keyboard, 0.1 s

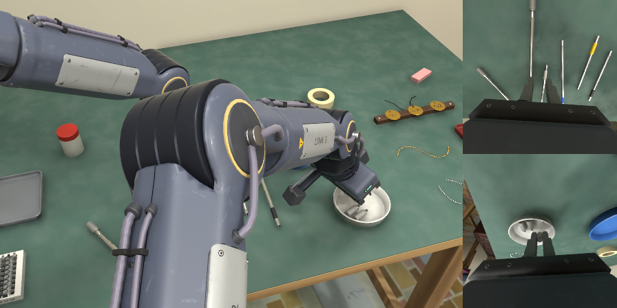R 202 619 530, 38 88 28, -61 0 79, 11. L -108 590 520, 0 100 0, 98 0 21, 24. Camera 655, -1 70 71, 100 2 0

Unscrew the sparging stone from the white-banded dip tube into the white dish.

R> z15 L> a10 w18
